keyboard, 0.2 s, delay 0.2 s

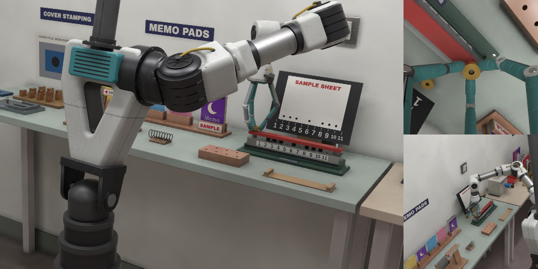R 201 447 1707, 0 100 0, -97 0 25, 19, tips 0 -16 198, 14 9 198, -14 7 199. Base. Camera 530, 2 27 96, 100 -7 0

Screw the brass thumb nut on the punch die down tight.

> e12 x15 index 2 0 0 middle 0 1 0
